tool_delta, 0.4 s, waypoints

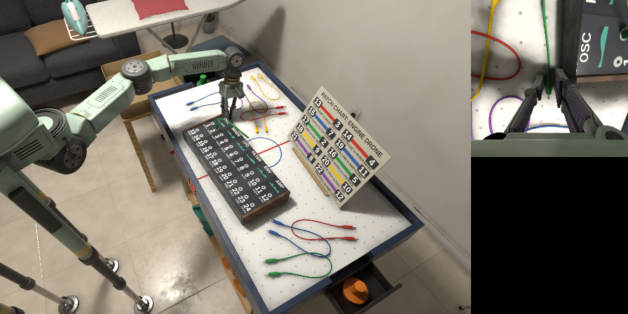R -26 876 937, -10 97 -23, -84 -20 -51, 20. Base. Camera 1660, 0 78 63, 100 0 0

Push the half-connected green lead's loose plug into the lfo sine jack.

R500500484 B500500500
